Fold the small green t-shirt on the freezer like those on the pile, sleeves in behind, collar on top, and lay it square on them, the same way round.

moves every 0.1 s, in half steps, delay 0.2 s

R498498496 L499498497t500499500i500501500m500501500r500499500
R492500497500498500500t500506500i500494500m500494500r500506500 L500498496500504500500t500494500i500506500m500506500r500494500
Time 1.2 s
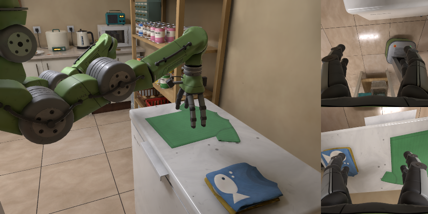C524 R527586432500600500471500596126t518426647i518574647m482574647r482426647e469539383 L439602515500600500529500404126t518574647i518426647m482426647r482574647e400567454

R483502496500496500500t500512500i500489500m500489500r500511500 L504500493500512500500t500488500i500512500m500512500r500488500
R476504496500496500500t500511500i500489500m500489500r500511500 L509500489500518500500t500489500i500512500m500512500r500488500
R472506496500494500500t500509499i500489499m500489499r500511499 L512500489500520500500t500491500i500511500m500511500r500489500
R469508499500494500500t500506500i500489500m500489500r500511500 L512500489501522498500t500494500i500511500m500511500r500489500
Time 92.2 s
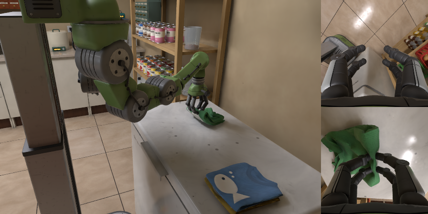C524 R547619508503600501411503455002t518490644i518507643m482509643r482490644e500569446 L402622584497600509540493591040t518528647i518472647m482472647r482528647e423583507

R511470505498500503500t500521488
R512472503
R512472503
R512472503
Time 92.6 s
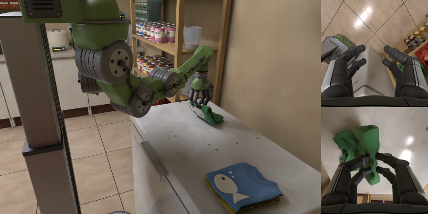C524 R550612510500600499410500456002t518490644i518507643m482509644r482490644e503563449 L402622584497600509540493591040t518528647i518472647m482472647r482528647e423583507

R512474503
R512476503
R512476503
R514476504
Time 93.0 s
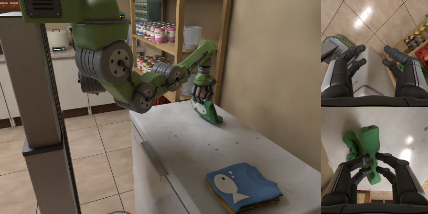C524 R553607511500600499410500456002t518490644i518507643m482509644r482490644e506558451 L402622584497600509540493591040t518528647i518472647m482472647r482528647e423583507

R513478506
R513476506
R514476504
R512478503
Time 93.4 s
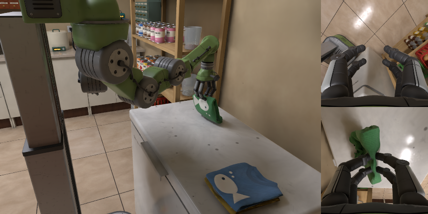C524 R556603512500600499410500456002t518490644i518507643m482509644r482490644e508553453 L402622584497600509540493591040t518528647i518472647m482472647r482528647e423583507

R507486500
hold
hold
hold
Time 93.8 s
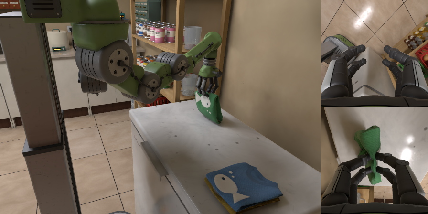C524 R558599514500600499410500456002t518490644i518507643m482509644r482490644e510548454 L402622584497600509540493591040t518528647i518472647m482472647r482528647e423583507

Re503496502 Le500504504
R498490499 L498490499
R498476499e503476502 L499474497e500480504
R499458497e503460502 L499458497e501462503
R498446496e503450502 L498448496e501452503
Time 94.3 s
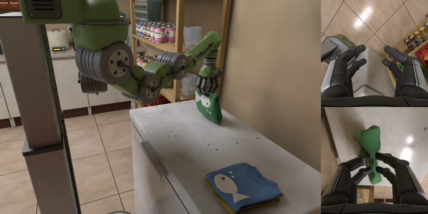C524 R558598514500600499410500456002t518490644i518507643m482509644r482490644e510548454 L402621584497600509540493591040t518528647i518472647m482472647r482528647e422584508

R496446495e503448502 L498448496e501450503
R498450496e503450502 L498452496e501452503
R499456497e503456502 L499456497e501456503
R499460497e503460502 L499458497e501460503
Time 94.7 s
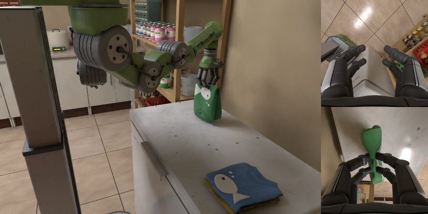C524 R558587514500600499410500456002t518490644i518507643m482509644r482490644e510538454 L402610584497600509540493591040t518528647i518472647m482472647r482528647e422574508

R498466496e502464501 L499466497e501464503
R498480496e502476501 L499480497e500476500
hold
hold
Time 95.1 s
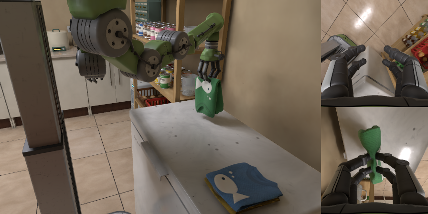C524 R559579514500600499410500456002t518490644i518507643m482509644r482490644e510529454 L402602584497600508540493591040t518528647i518472647m482472647r482528647e422565508

hold
hold
hold
hold
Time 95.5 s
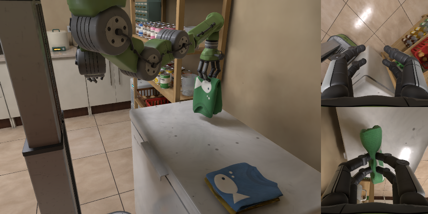C524 R559579514500600499410500456002t518490644i518507643m482509644r482490644e510528454 L402602584497600508540493591040t518528647i518472647m482472647r482528647e422564508

hold
hold
hold
hold
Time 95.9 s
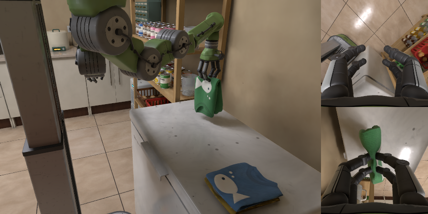C524 R558579514500600499410500456002t518490644i518507643m482509644r482490644e510528454 L402602584497600509540493591040t518528647i518472647m482472647r482528647e422564508

hold
hold
hold
hold
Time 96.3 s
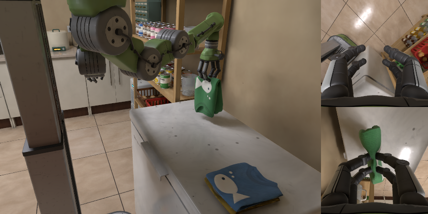C524 R559579514500600499410500456002t518490644i518507643m482509644r482490644e510528454 L402602584497600508540493591040t518528647i518472647m482472647r482528647e422564508

hold
hold
hold
hold
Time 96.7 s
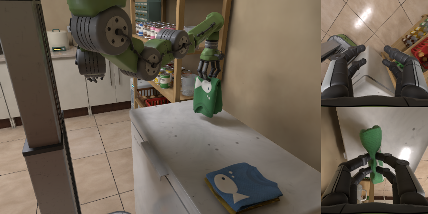C524 R559579514500600499410500456002t518490644i518507643m482509644r482490644e510528454 L402602584497600509540493591040t518528647i518472647m482472647r482528647e422564508

hold
hold
hold
hold
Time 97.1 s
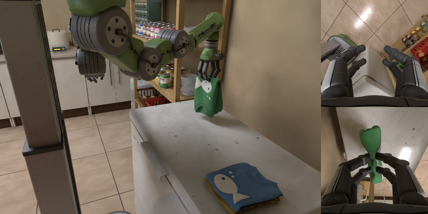C524 R559579514500600499410500456002t518490644i518507643m482509644r482490644e510528454 L402602584497600509540493591040t518528647i518472647m482472647r482528647e422564508

hold
hold
hold
hold
